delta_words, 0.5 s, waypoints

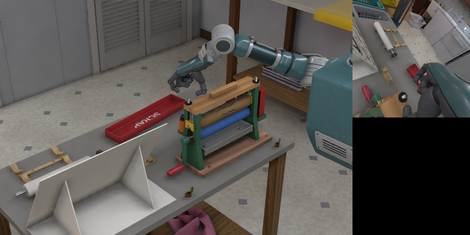R 31 841 1553, 0 100 0, -95 0 30, 34, tips 15 13 109, 15 80 111, 6 44 74, -10 41 66, -22 39 60. Base. Camera 1116, 0 51 86, 100 1 0

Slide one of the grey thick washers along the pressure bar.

R left 1 down 30 tipaway 0 close 9t501506497i502494497m500500500r500500500l500500500 B500500500
